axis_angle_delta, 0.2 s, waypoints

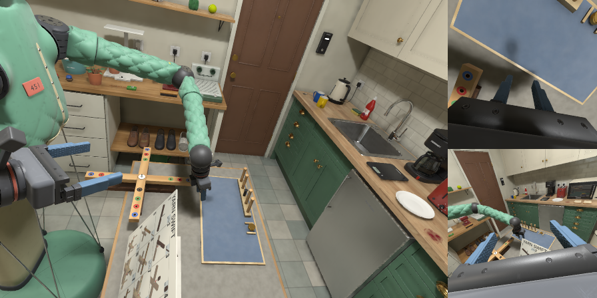R 464 -419 530, 70 69 -18, 71 -71 5, 110. L 727 -59 103, 16 6 -99, 34 -94 0, 41. Camera 613 -803 872, 17 81 -57, 98 -6 21

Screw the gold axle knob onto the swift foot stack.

right position: 0.0 0.0 0.0; rotation: -0.41 -0.89 0.22 0.1
left position: 4.1 -1.5 -0.3; rotation: -0.08 0.18 0.98 9.2
